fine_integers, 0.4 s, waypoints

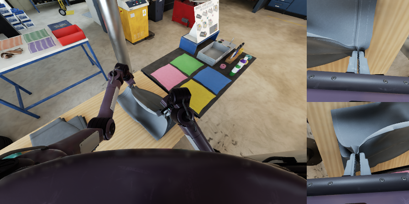R 384 -76 984, 13 12 -98, 74 65 18, 9. L 667 176 896, 24 -7 -97, 72 68 14, 2. Base. Head 0 58. Camera 123 2 1521, 53 0 -85, 0 -100 0
38419,-7609,98422,12643,27858,2522,865,66689,17644,89639,11670,26420,572,247,0,0,0,14,10113

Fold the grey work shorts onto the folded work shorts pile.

38480,-7637,98416,12656,27871,2533,536,66743,17615,89629,11671,26429,604,128,11,-8,1,14,10110
